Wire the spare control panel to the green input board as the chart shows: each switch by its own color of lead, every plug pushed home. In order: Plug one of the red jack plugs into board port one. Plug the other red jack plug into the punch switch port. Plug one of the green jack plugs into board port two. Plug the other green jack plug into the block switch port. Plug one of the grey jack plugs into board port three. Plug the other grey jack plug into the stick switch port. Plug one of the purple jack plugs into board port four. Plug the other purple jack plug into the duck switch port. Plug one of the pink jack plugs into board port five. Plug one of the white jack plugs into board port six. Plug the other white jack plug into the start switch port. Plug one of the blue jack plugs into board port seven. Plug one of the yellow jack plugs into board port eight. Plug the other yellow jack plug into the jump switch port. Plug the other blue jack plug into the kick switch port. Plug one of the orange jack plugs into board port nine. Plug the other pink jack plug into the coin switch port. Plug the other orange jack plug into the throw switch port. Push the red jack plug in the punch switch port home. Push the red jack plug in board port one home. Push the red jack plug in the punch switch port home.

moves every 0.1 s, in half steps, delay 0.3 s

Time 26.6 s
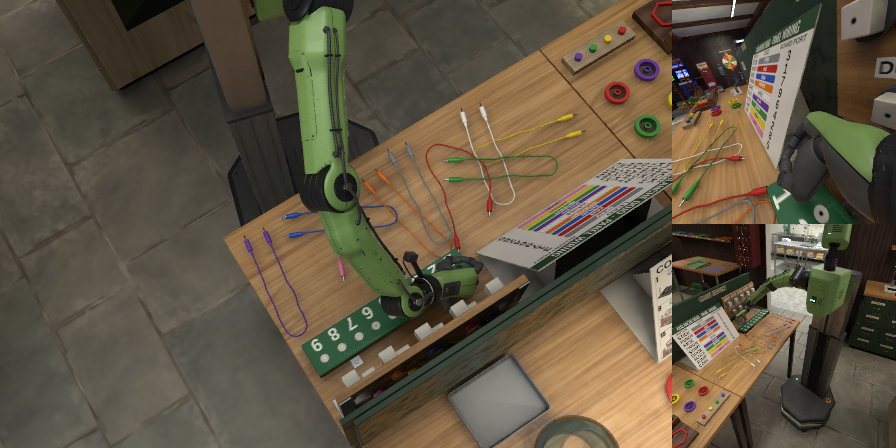C569 R544904387517569571598497479000t516542606i519551607m507544564r490542557e477826396

R500498502t502501498i500501497m500500504r500499505
R498482506506494500500t501490501i498512500m500499509r500497509
R495464514510484499500t501488503i498513501
R494464534508474497500t500490502r500499505
R496476560503466492500t500496500m500500502
R500502588493462478500m500500502
R503522610480462467500
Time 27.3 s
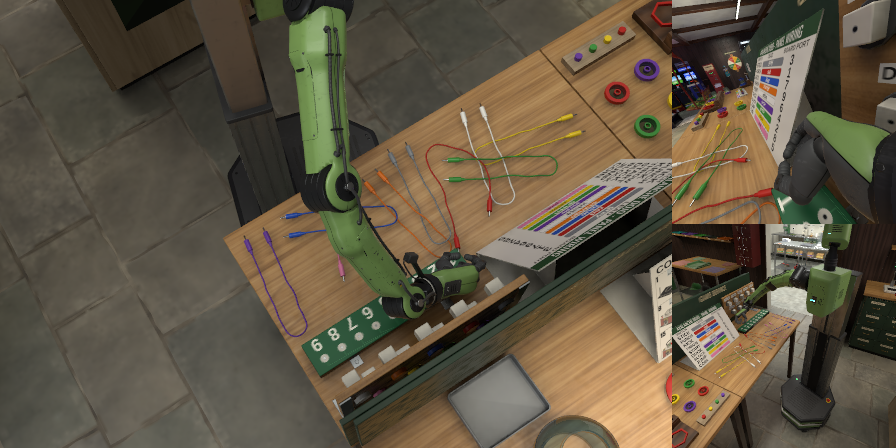C569 R543901388514566574599497484003t517534607i518561607m507543572r490540564e478824395

R504534618473464462500
R505532616471468458500
R509528610469474456500
R515524605467480454500
R520520597465484454500
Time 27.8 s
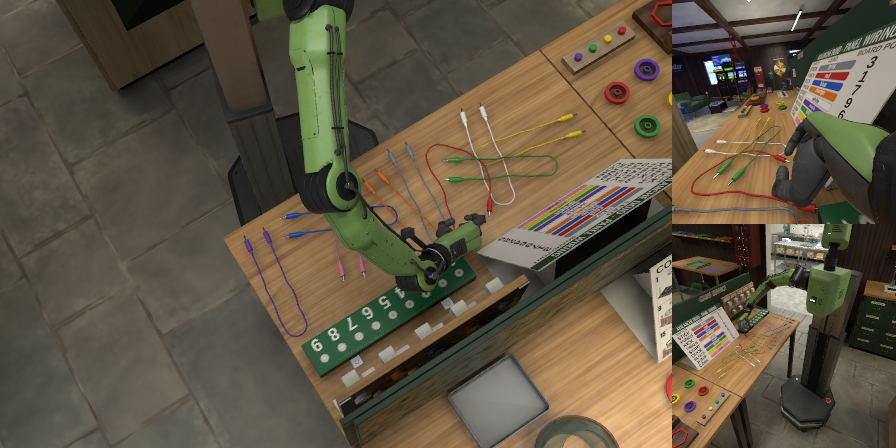C569 R543903412504573569596477518009t517530607i518564608m507543574r490540566e477822394

R526514587463488454500
R531512578459494457500
R537508570457498459500
R542504559456502463500
R545502551454504465500
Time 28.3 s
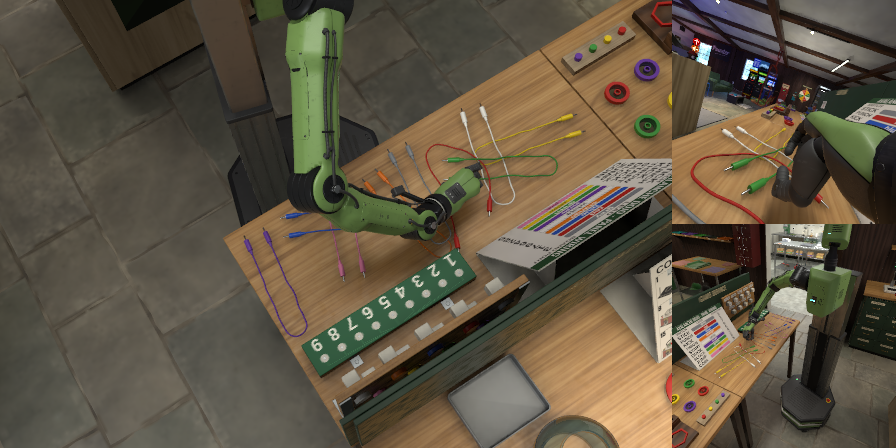C569 R549909438527585545575452546009t517530607i518564608m507543574r490540566e470829397

R547502545452508469500
R549502539452510475500
R548502537451512483500
R546502537451512489500
R543504541454510497500
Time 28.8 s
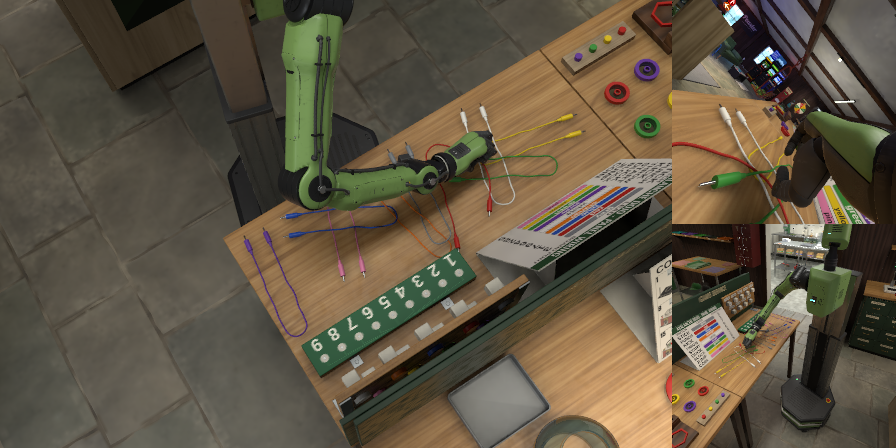C569 R562911452555583508560454565009t517530607i518564608m507543574r490540566e464844407

R541506547454508505500
R538506560459504513500
R533504574463498520500
R526502593468492526500
R521498603476484530500
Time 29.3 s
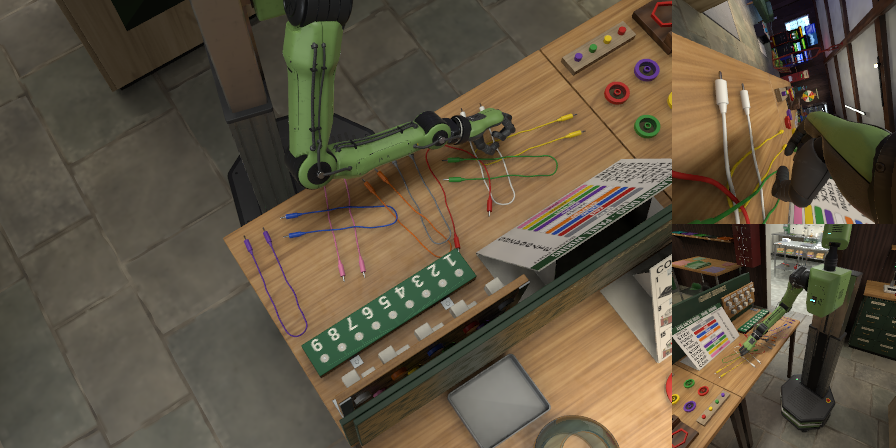C569 R575911462558573465565484574009t517530607i518564608m507543574r490540566e467867436

R511496573485486521500
R502498530
R498500504
hold
hold
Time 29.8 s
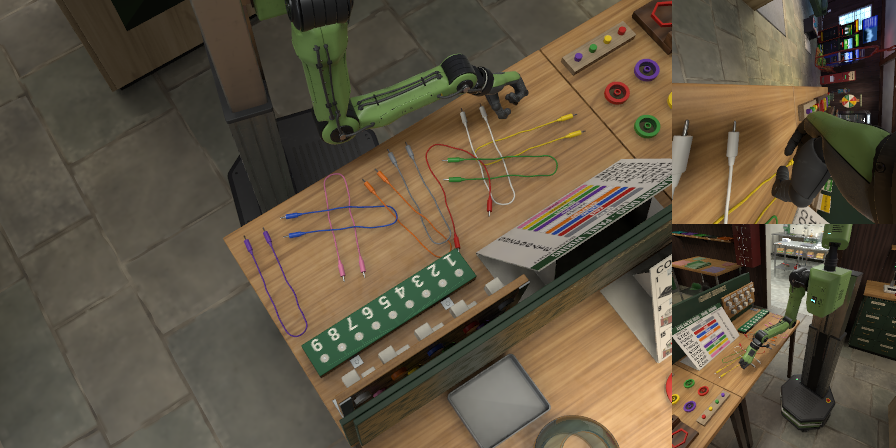C569 R581911482547574453558514580009t517530607i518564608m507543574r490540566e478875460

B501500494
B502500484
B504500471
R498502496 B505500458
B506500447
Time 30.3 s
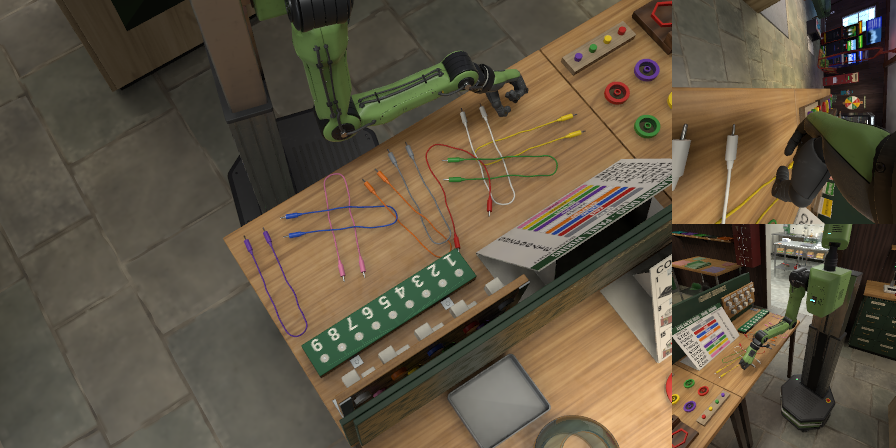C569 R581911482547575453558513580009t517530607i518564608m507543574r490540566e478875461

R500500498 B507500439
B509499432
B510499426
B510499423
B509499423
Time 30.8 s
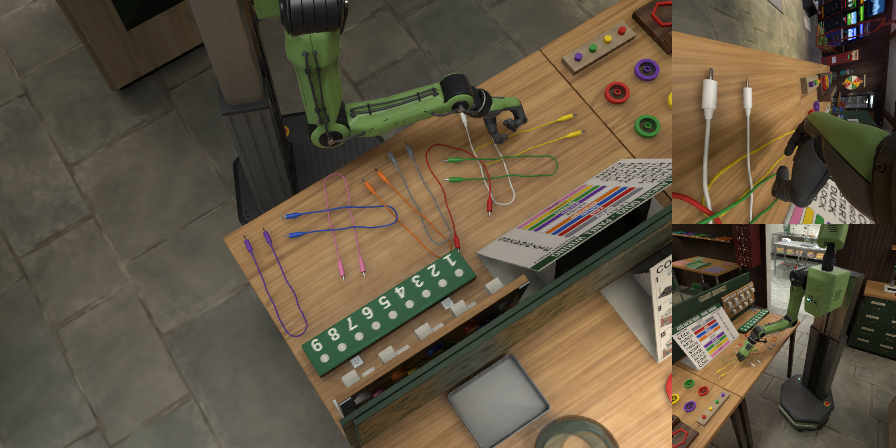C569 R577911460539575446571513570009t517530607i518564608m507543574r490540566e472875456

B509499424
B509499428
B508499434
R500500500 B507499441
B506500450
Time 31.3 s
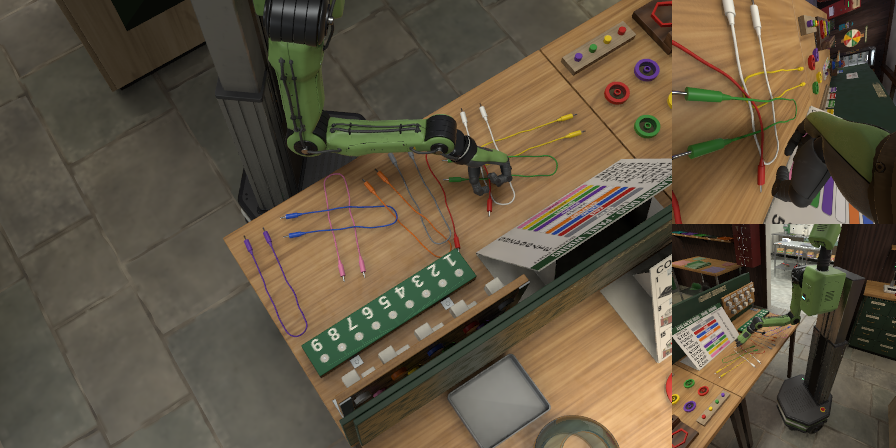C569 R563911426522575437587513547009t517530607i518564608m507543574r490540566e461875452

B505500460
B504500472
R502500500 B502500485
R504500502
hold
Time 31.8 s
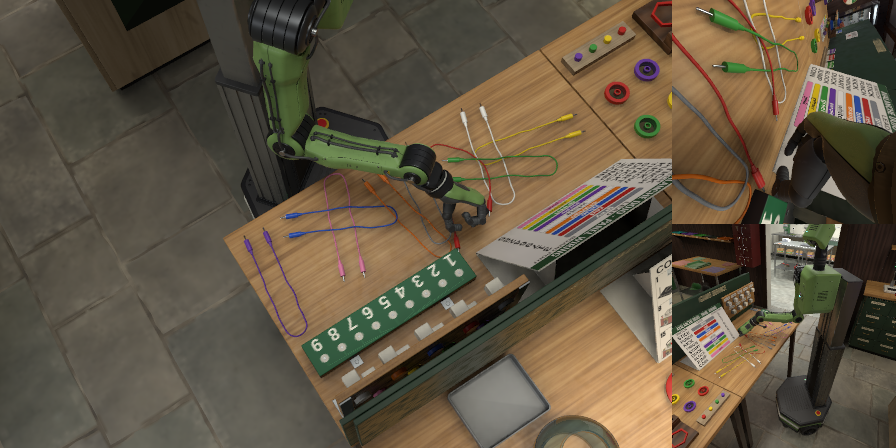C569 R547911404509575434595513528009t517530607i518564608m507543574r490540566e452875450

hold
hold
hold
hold
hold
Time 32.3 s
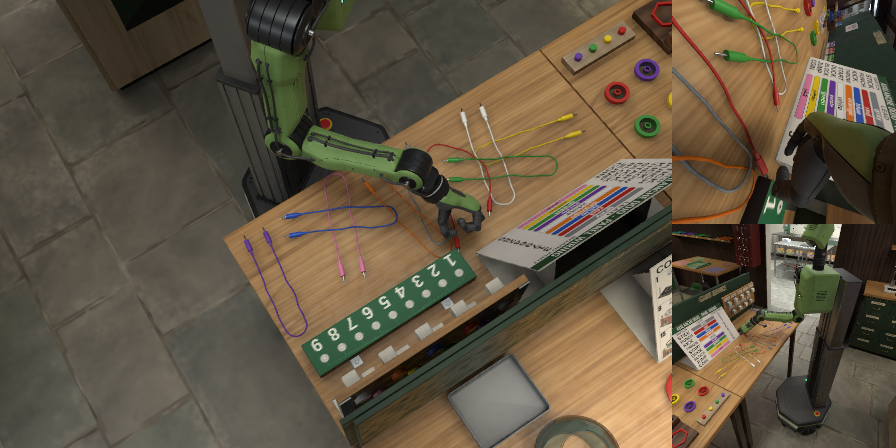C569 R545911402507575434596513526009t517530607i518564608m507543574r490540566e452875451

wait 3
R498510494495498490500
R493520488491498479500
R489528489491496479500
R491528491493496482500
R496530494497498488500
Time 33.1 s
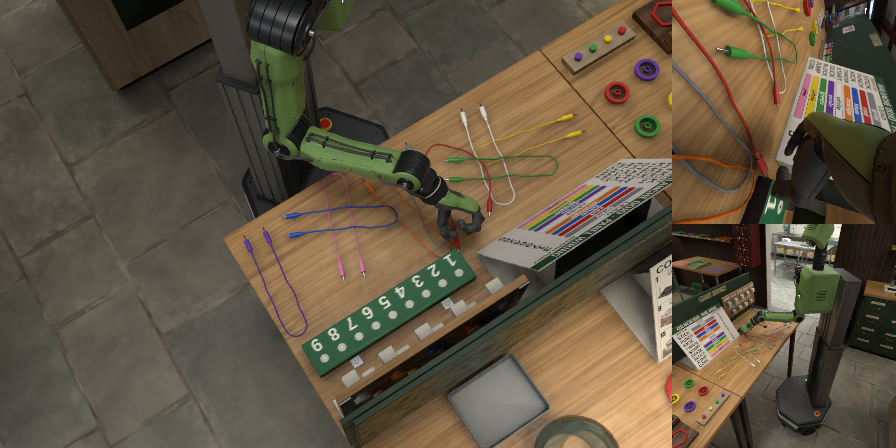C569 R545913401511573432596509526009t517530607i518564608m507543574r490540566e450875450

R500532498
R500528500
R500520500
R500510500
hold
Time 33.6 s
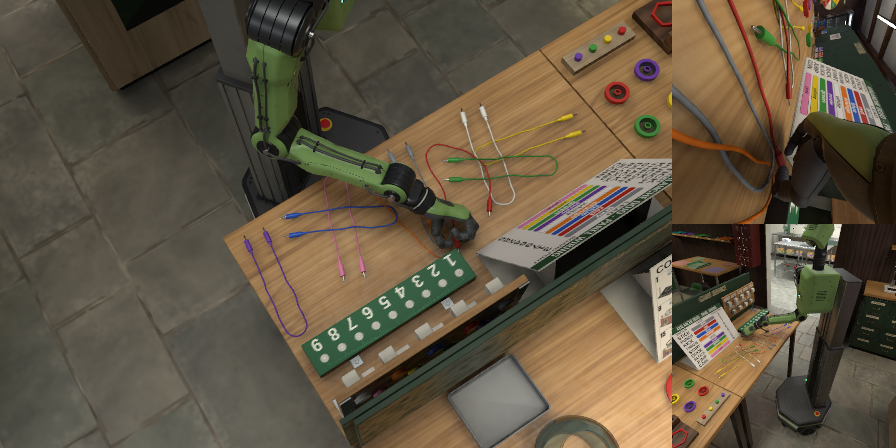C569 R544921399520568430596500528009t517530607i518564608m507543574r490540566e444874451

Rt502499501
Rt503499501
hold
hold
Rt504499501
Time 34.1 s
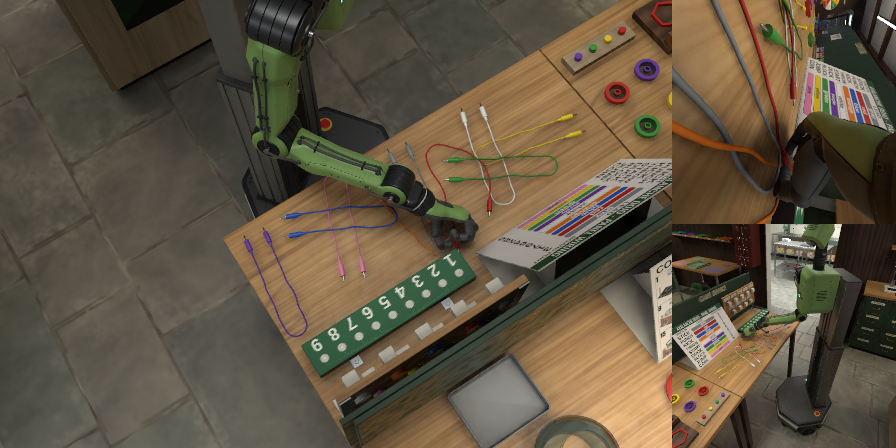C569 R544922399521568430596499528008t516531606i518564608m507543574r490540566e445874451

hold
R500508500
R500510500
Rt504499501
R500510500t505499502
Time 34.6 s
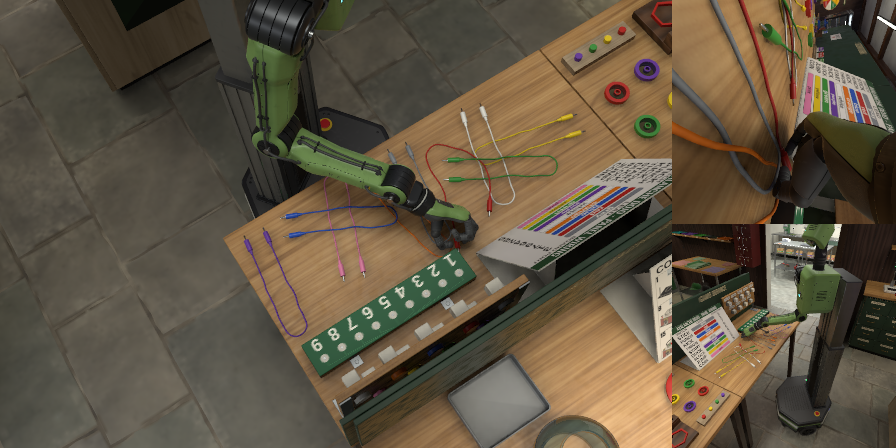C569 R544922399521568430596499528009t516530606i518564608m507543574r490540566e445874451

hold
Rt506499502
hold
hold
hold
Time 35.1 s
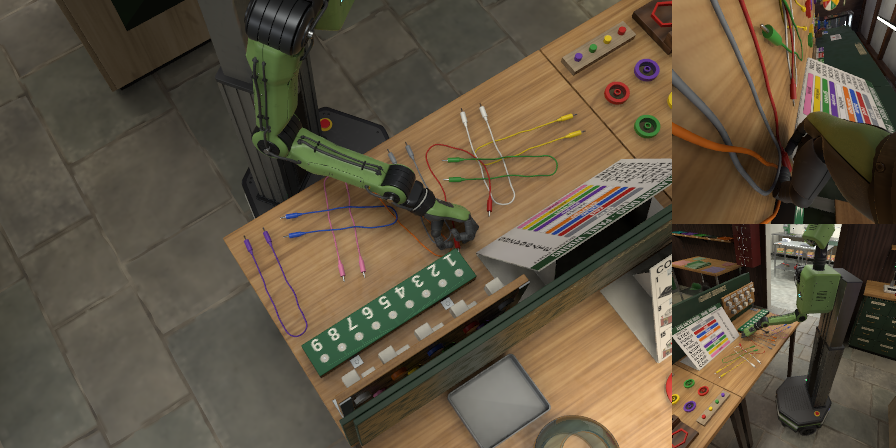C569 R544922399521568430596499528009t516530606i518564608m507543574r490540566e445874451

Rt507500501
R500512498
R498514498
R498516500
Rt507501501
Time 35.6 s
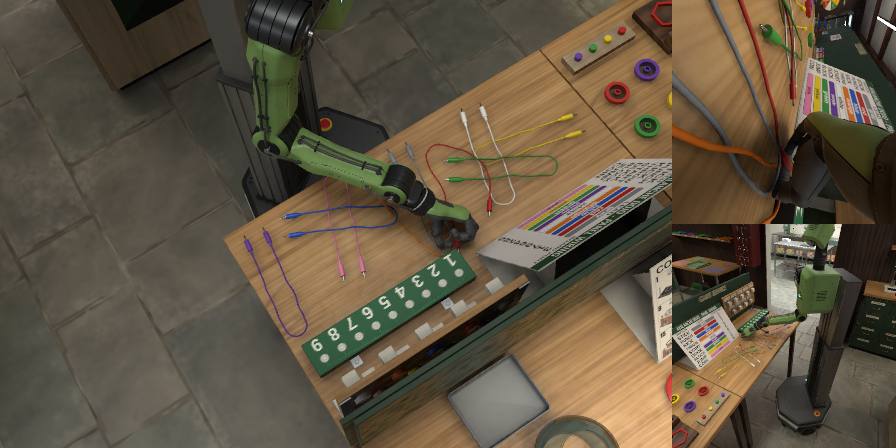C569 R544922399521568430596499528010t516529606i518564608m507543574r490540566e445874451

hold
hold
Rt508501501
hold
Rt509502501
hold
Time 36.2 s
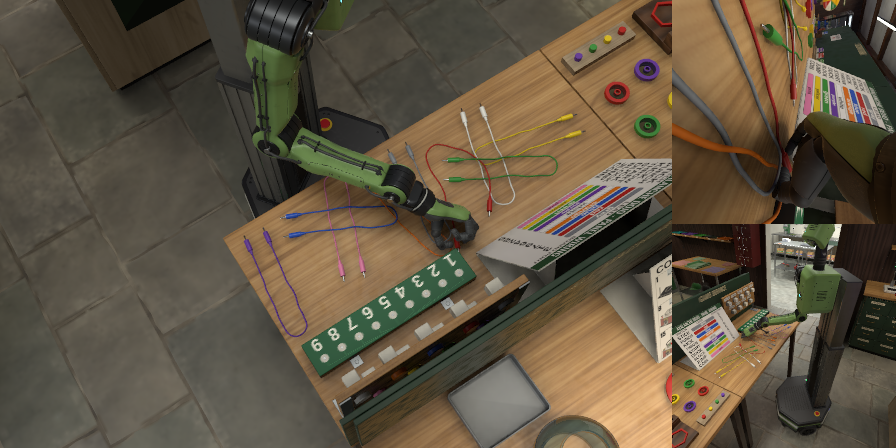C569 R544922399521568430596499528010t516529606i518564608m507543574r490540566e445874451

hold
hold
R498518498t510503501
R498520498
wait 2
Rt510504501
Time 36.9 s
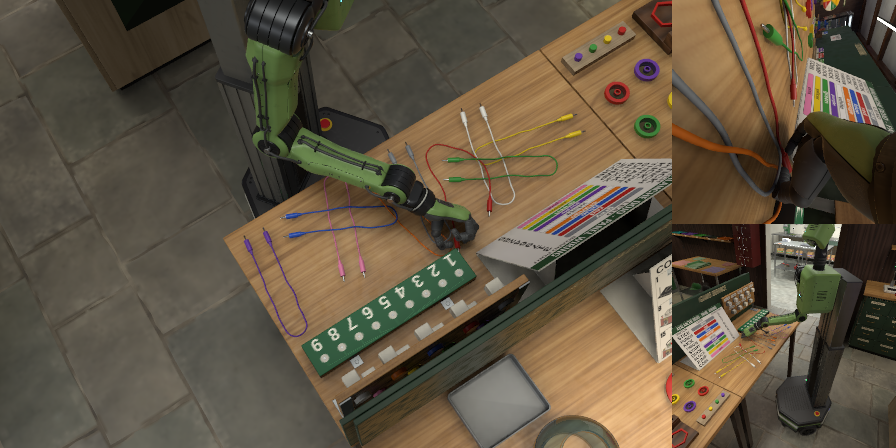C569 R544922399521568429596499528010t516529606i518564608m507543574r490540566e445875451

Rt511504501
hold
Rt511505500
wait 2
Rt511505499
hold
R498520498t511506499
R498522498t512506499
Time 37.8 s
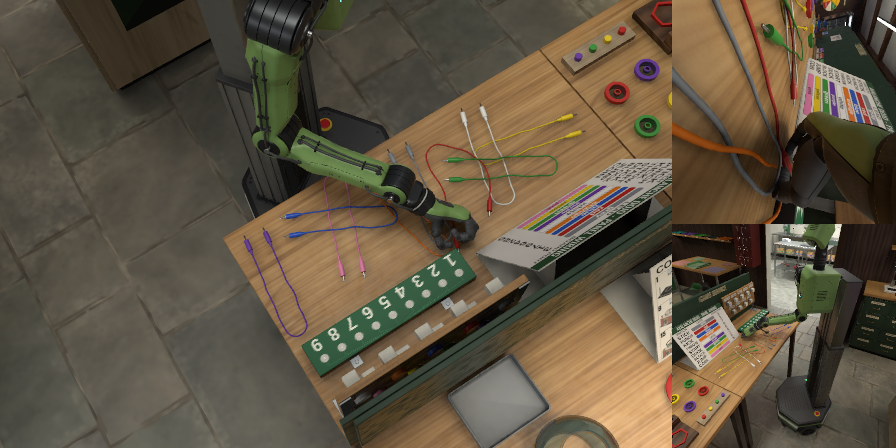C569 R544922399521568429596499528010t516529606i518564608m507543574r490540566e445875451

R498524498i500499500
hold
hold
Rt512507498
Ri500499501
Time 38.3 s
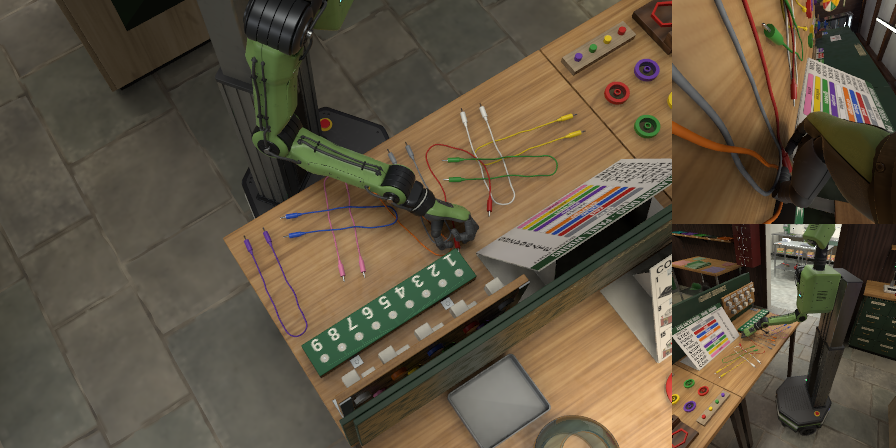C569 R544922399522567429596499528009t517529606i518564607m507543574r490540566e445875451

hold
hold
hold
hold
R498490498
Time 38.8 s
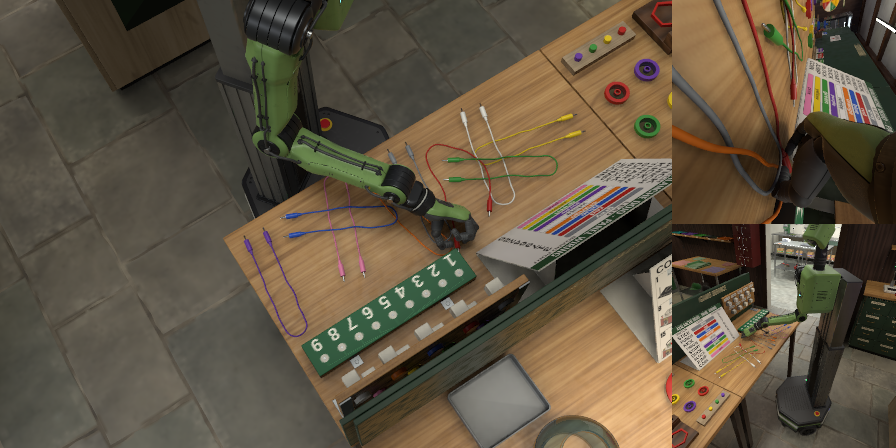C569 R544922399522567429596499528008t517530605i518563608m507543574r490540566e445875451

R500454496502502500500
R503418484502506496500
R500396472506512494500t496497501i500500499
R495390452506516498500t492495502
R492392432500520502500t492495502
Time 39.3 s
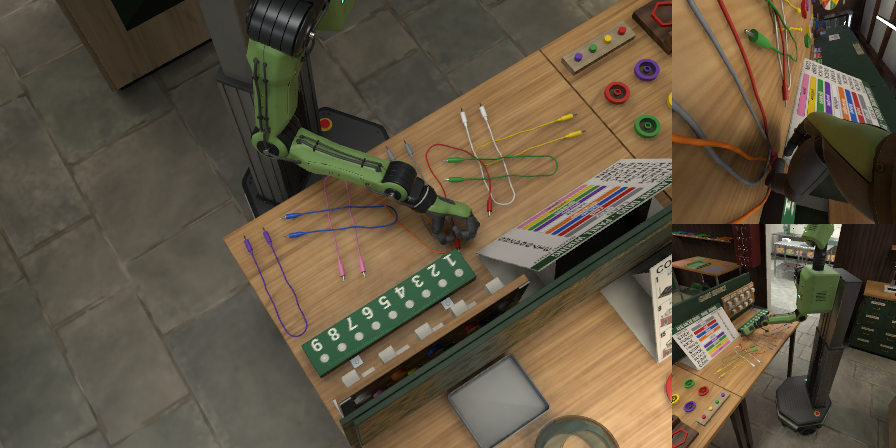C569 R545916399521568430596499527003t528535604i518564608m507543574r490540566e444874451

R487398419495520510500t494497501
R480406413489520517500
R474408411485520521500
R466410410483522523500
R460412414483522523500
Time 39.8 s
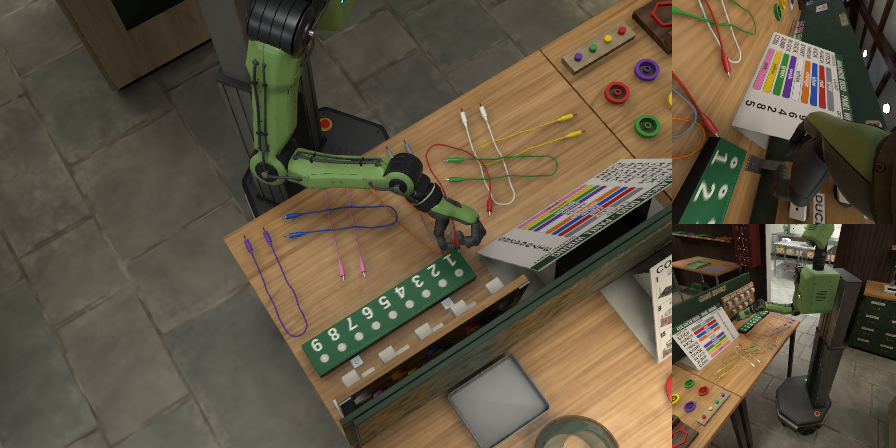C569 R542888384508568428599501512008t518530606i518564608m507543574r490540566e445870434

R459420422483520523500
R473450450489512515500
R489480481496506506500
hold
hold
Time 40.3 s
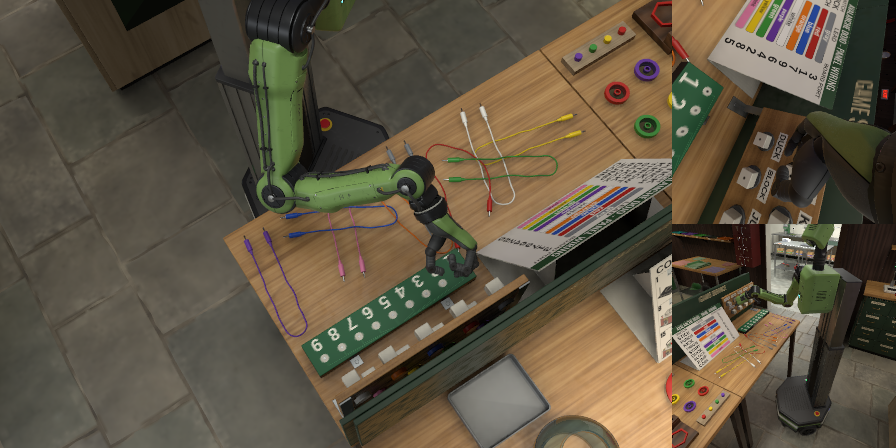C569 R531865362480556420597521491008t518530606i518564608m507543574r490540566e451858411

hold
B493500507
B480500518
B466499532
R492494507 B455498543
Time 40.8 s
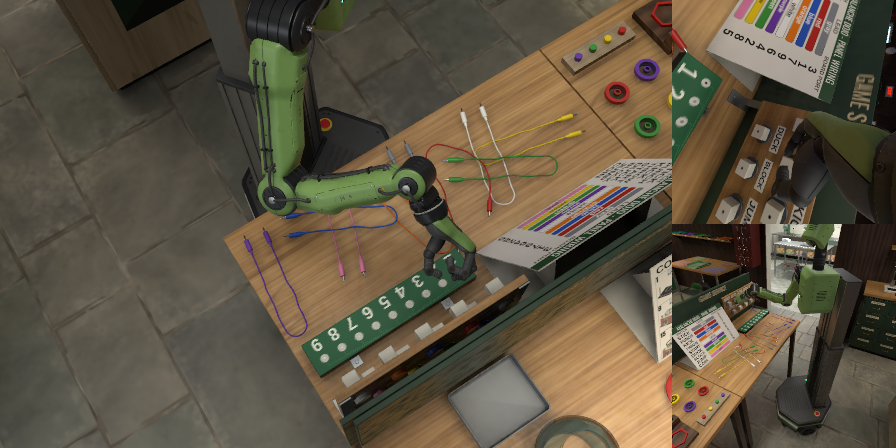C569 R531864362479556420597522490008t518530606i518564608m507543574r490540566e452858411

B446498551
R500500502 B440497555
R502502500500498500500 B438497558
R500500500 B439497556
B444497551
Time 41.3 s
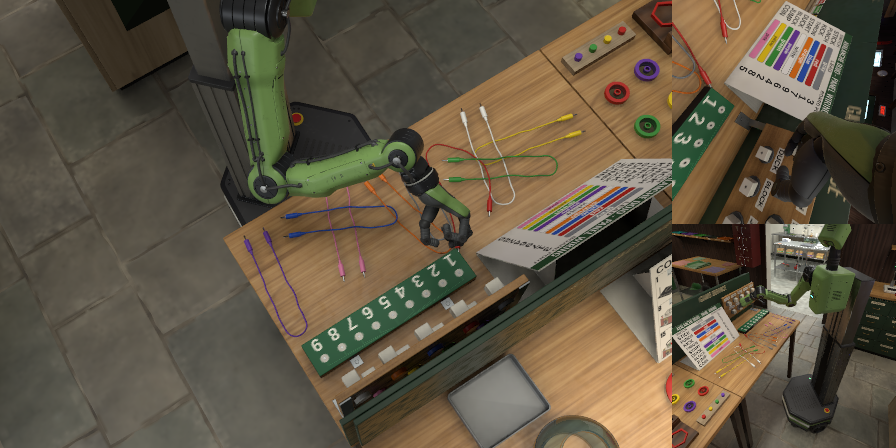C569 R530864384493556418597522507008t518530606i518564608m507543574r490540566e444858419

B453498544
B465499532
B478499519
R506504498 B491500508
R504504498
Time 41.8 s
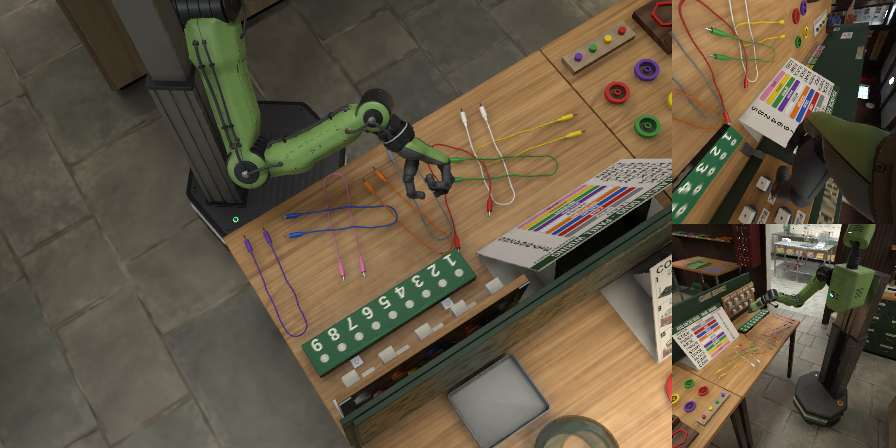C569 R525864406507556417595522523008t518530606i518564608m507543574r490540566e436858426

R502502498500500500500
hold
R498498500
hold
hold
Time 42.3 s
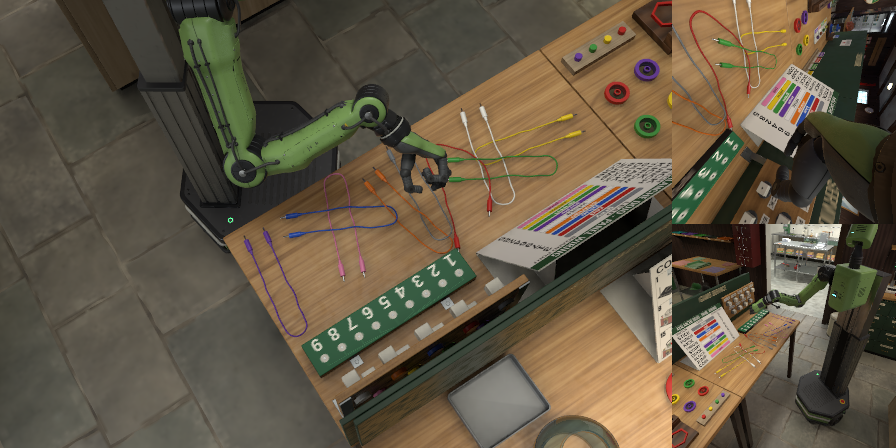C569 R524865408509556417594522525008t518530606i518564608m507543574r490540566e433858427

hold
R500504500
R498512500e500512500
R498524500e500526500
R500534500e502538500
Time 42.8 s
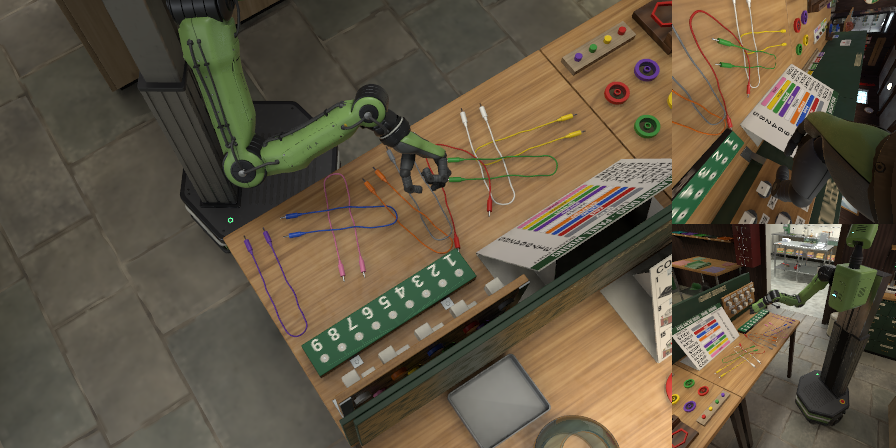C569 R524865408509556417594522525008t518530606i518564608m507543574r490540566e433858427

R502544500e500542500
R502554502e496546502
R500552502e496546502
R500548502e498544500
R500544502e500544500
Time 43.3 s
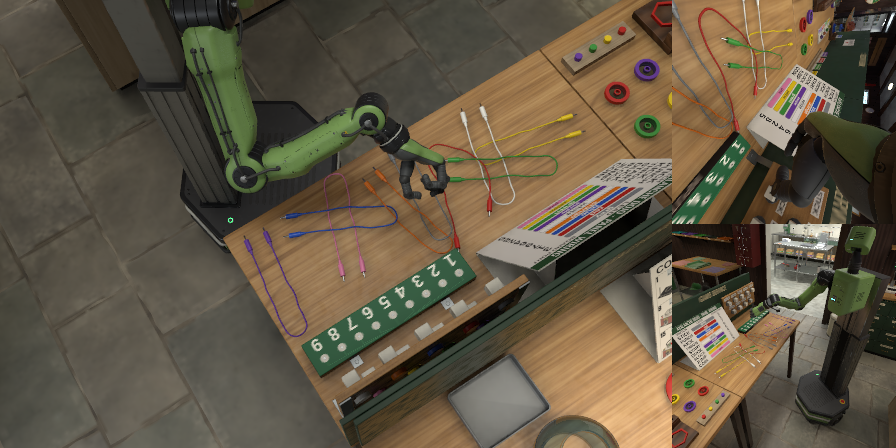C569 R524875408509556418594522525008t518530606i518564608m507543574r490540566e432867427

R500544500e500544500
R500546500e500544500
R500546500e500544500
R500544502e500544500
R500544502e500544500
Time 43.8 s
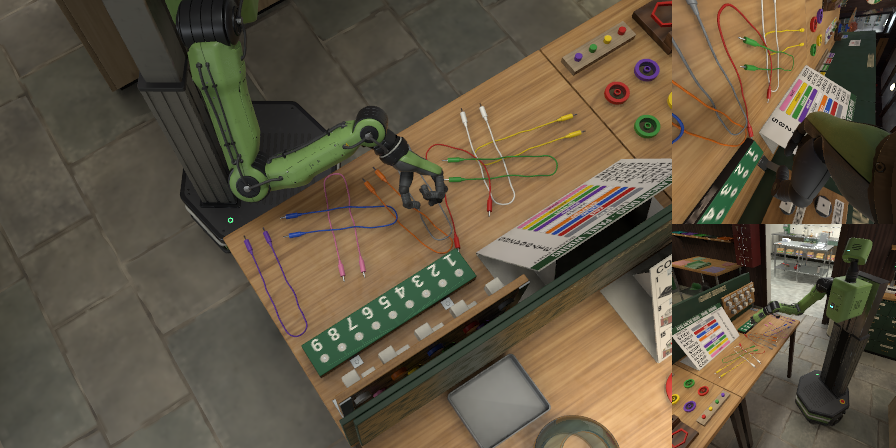C569 R524886408509556418594522526008t518530606i518564608m507543574r490540566e432877427

R500546502e500544502
R500544502e500544500
R500544500e500544500
R500544500e500544500
R500542500e502544500
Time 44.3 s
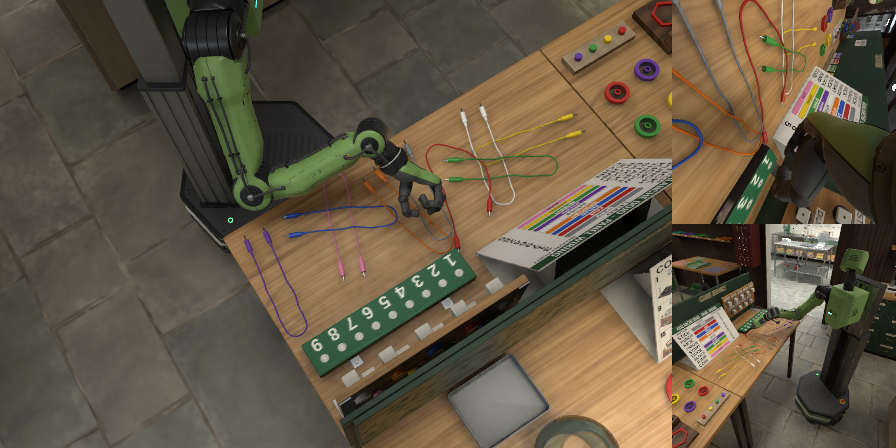C569 R524899408509556418594522526008t518530606i518564608m507543574r490540566e432890427

R500534502e506542500
R502520502e506528500
Re502512500
hold
hold
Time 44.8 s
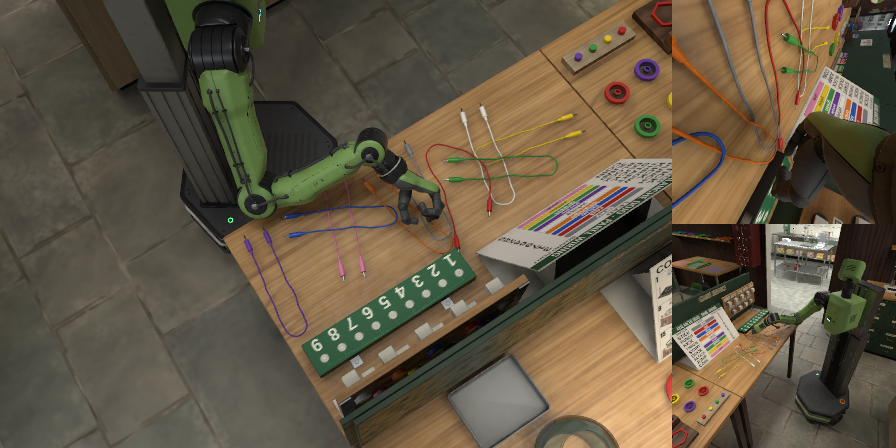C569 R524909408509556417594522525008t518530606i518564608m507543574r490540566e433903427

hold
R533492476506510494500
R565484454511518489500
R577492451516522493500
R570506463520522499500
R555514480520520505500
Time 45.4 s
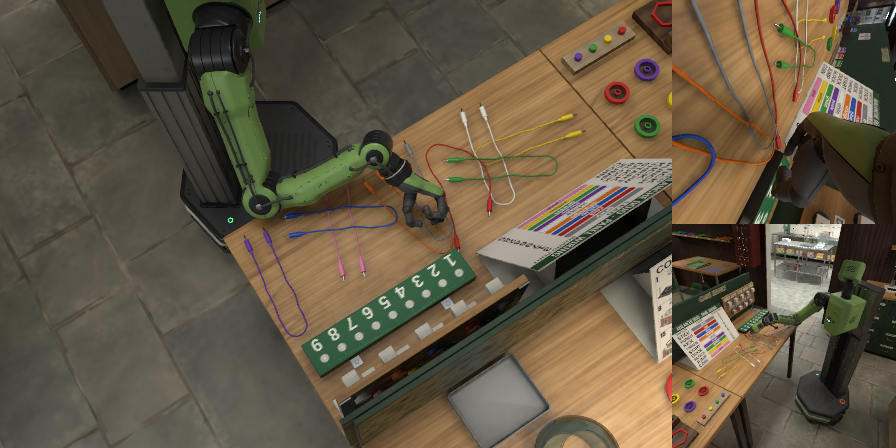C569 R528908405507558418596519521008t518530606i518564608m507543574r490540566e435902427

R542518495519514509500
R524514502510506507500
hold
hold
hold
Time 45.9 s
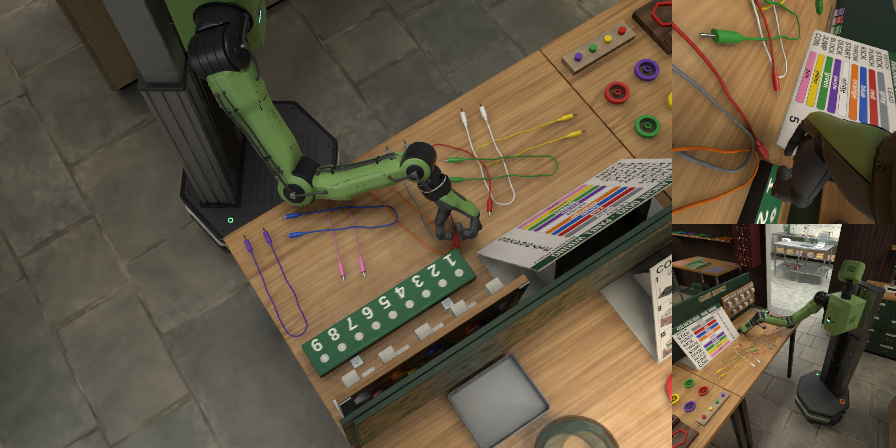C569 R543911399492570429598519508008t518530606i518564608m507543574r490540566e456898433

hold
hold
R500510500495494486500
R500520500490486473500
R498528502490484471500
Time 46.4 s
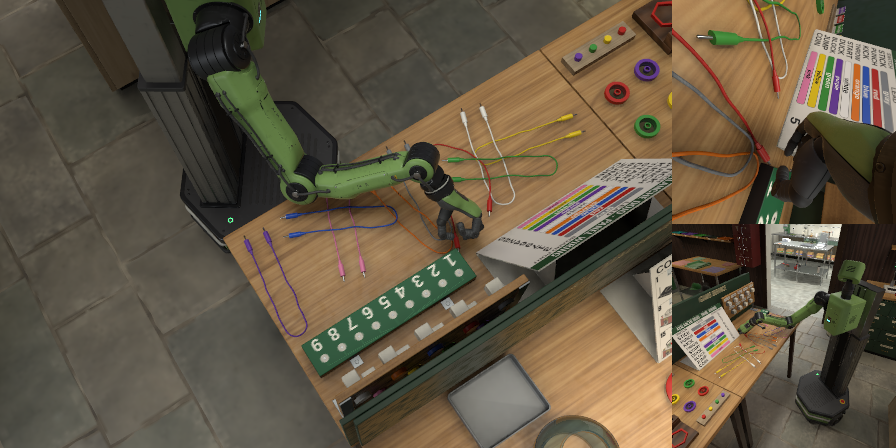C569 R543911399492570429598519508008t518530606i518564608m507543574r490540566e457898433

R498528502494486476500
R500532504497490488500
R500532502500494496500
R500528502
R500520502502500500500
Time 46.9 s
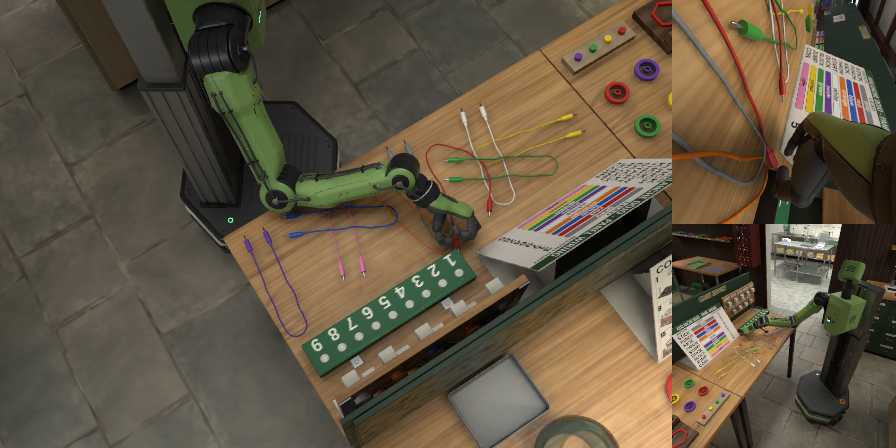C569 R544918399514565426598500519008t518530606i518564608m507543574r490540566e443903430

R500512502
hold
hold
hold
Rt503499501i500501500
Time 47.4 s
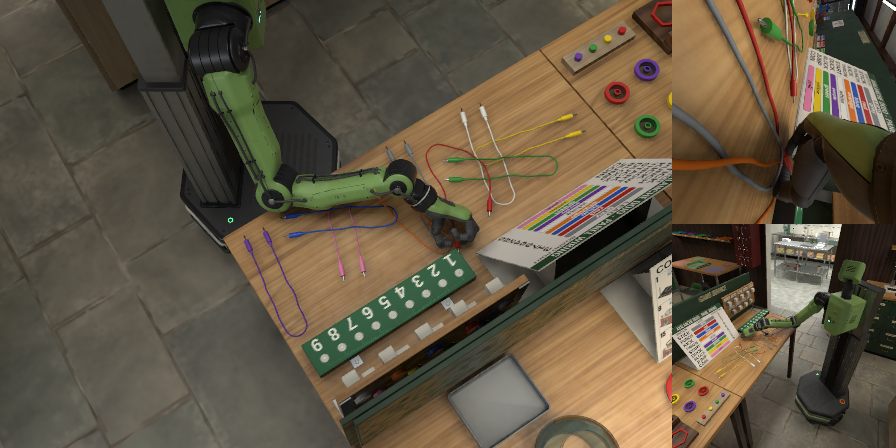C569 R544922399515566426598500520008t516530606i518564607m507543574r490540566e442903431

hold
hold
R500508494t504500501i500500501
R499510488
hold
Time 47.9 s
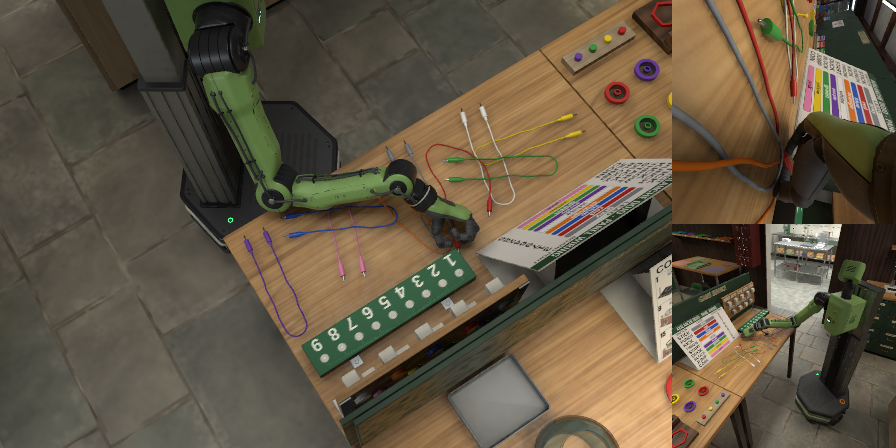C569 R544922399515566426598500520009t516530606i518564607m507543574r490540566e442903431

Rt503499502
hold
hold
hold
Rt503499503
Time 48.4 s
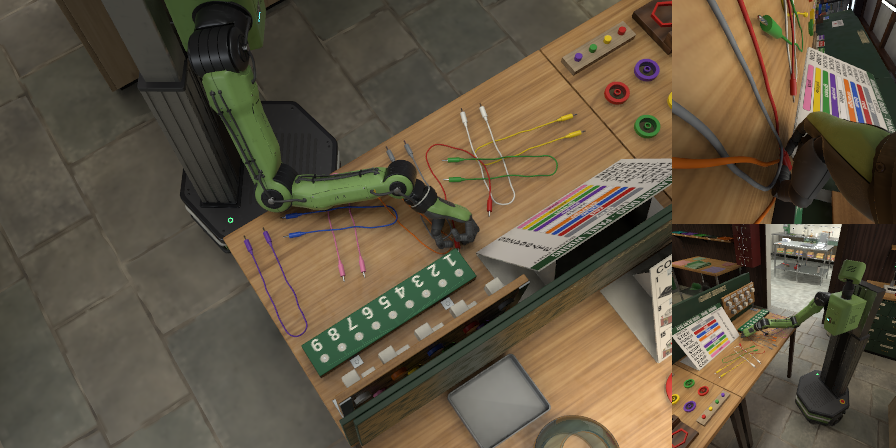C569 R544922399515566426598499520008t517530605i518564608m507543574r490540566e442903431

Rt501504502i500495500
Rt500504501
Rt501499501i501494500
Ri501495500
Rt501498500i501495500
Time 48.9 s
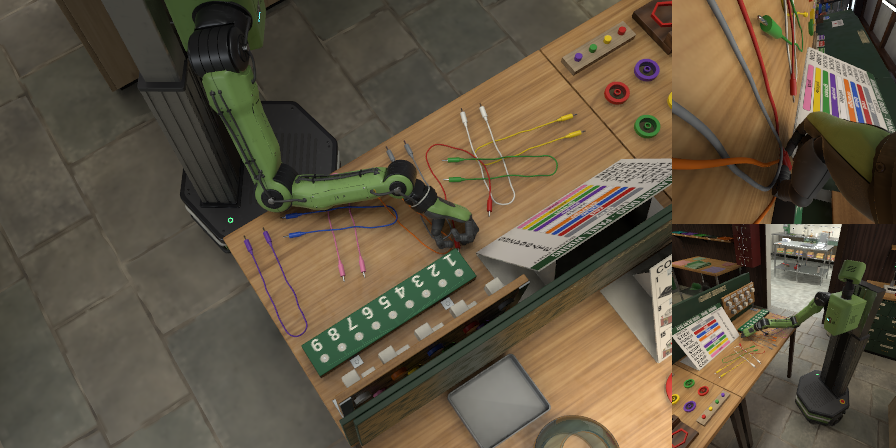C569 R544922399515566426598499520005t516532606i518561608m507543574r490540566e442903431

Ri501495500
Ri501495500
Rt501499501i501495500
Rt501500500i500499499
Rt501509497i501492495m500500498r500500498
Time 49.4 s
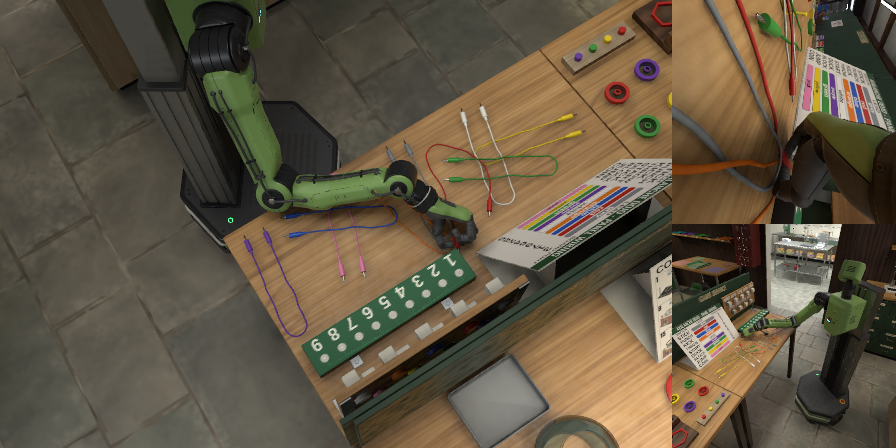C569 R544922399516566426598499520004t517531606i519557608m507543574r490540566e442903431

Rt502517493i503485490m500500497r500500497
Rt503520490i504482488m500500497r500500497
Ri504481487m500500497r500500497
R498510494t503519489i504481487m500500497r500500497
Ri504480487m500500497r500500497
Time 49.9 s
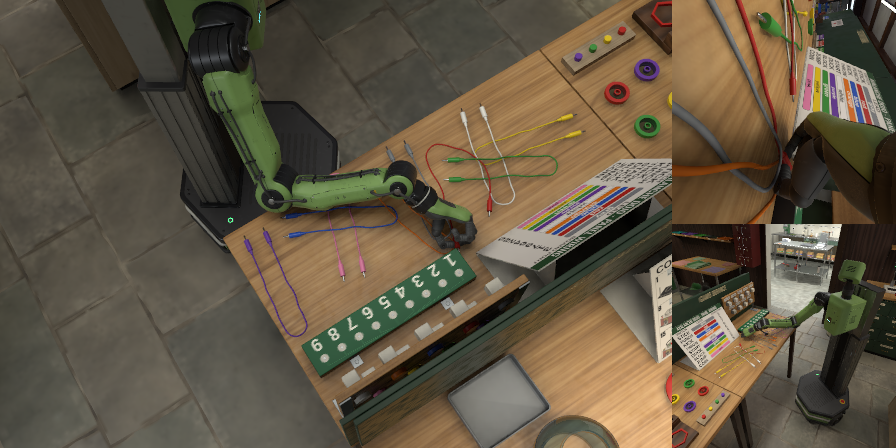C569 R544922398515566426598499520000t516534605i519555607m507543572r490540564e442903431

R498508494m500500497r500500497
hold
R498508494m500500497r500501497
R498504494498500502500
R498494494t503519489i504479486m500500497
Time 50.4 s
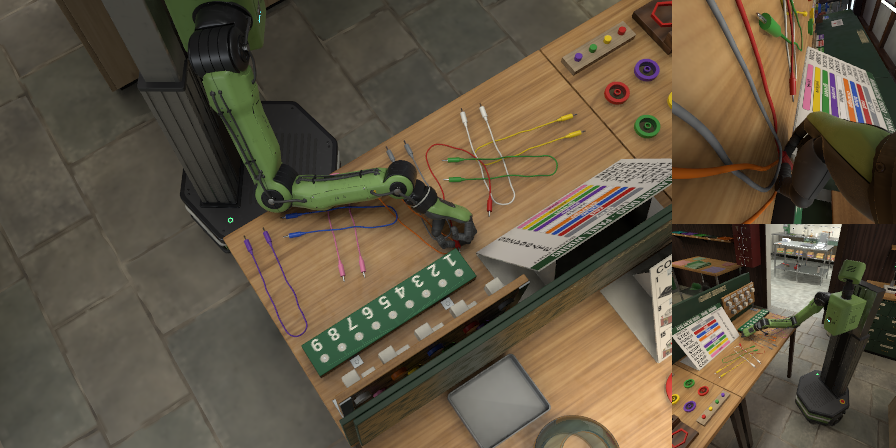C569 R544922398515566426598499520000t516535605i519555608m507544567r490540559e442903431

R498478496498502500500t504519489m500501498r500501499
R500454498498504498500t504517490i504481487
R500446500496504498500t503513493i503485491m500501498r500501499
R500464500t502509496i502488494m500501498r500501499
Rm500501499r500501499
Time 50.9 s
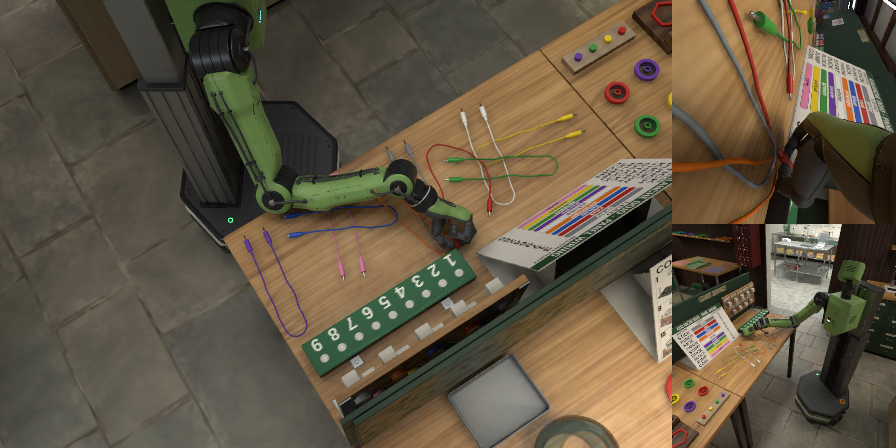C569 R544917398514565425598499518000t516535606i519555608m507544563r490542556e443902429

hold
hold
R525524514504496502500
R546548525508492503500
R542552523506494504500
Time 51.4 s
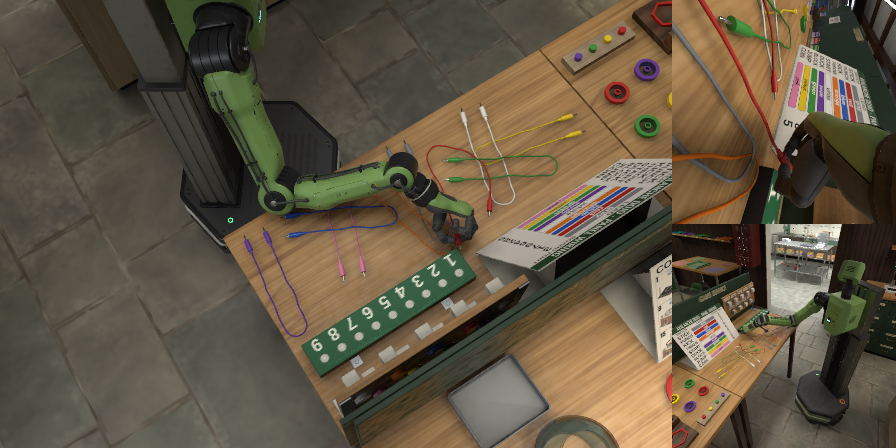C569 R544913398514564424598499518001t516534607i519555609m507546562r490543555e444901429

R521540513504496502500t503512493i503486491m500500501
R504522506t502511494i502487492
hold
Rt502513493i503486491
Rt502515491i502484489
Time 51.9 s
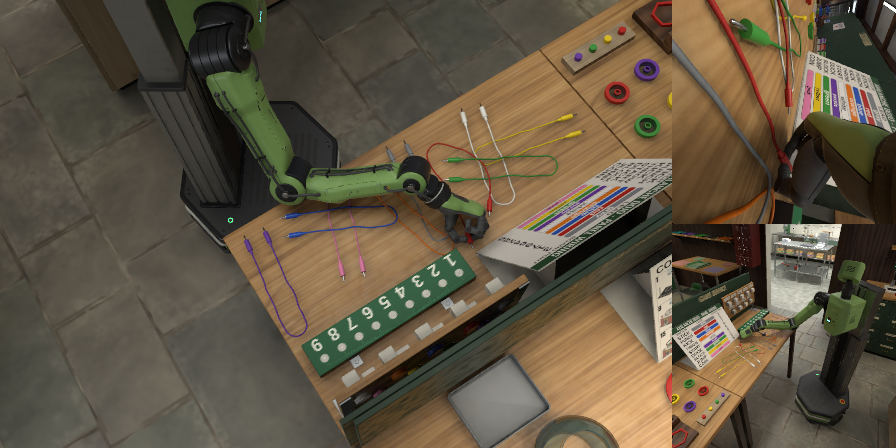C569 R551921402516567428598500522001t517534606i519555609m507546562r490543555e450903436

Rt503517490i503483488
Rt503519489i504481487
Rt504518490i504482488
R498510502500500502500t502508496i502492495
R498510504t500499500i500501500
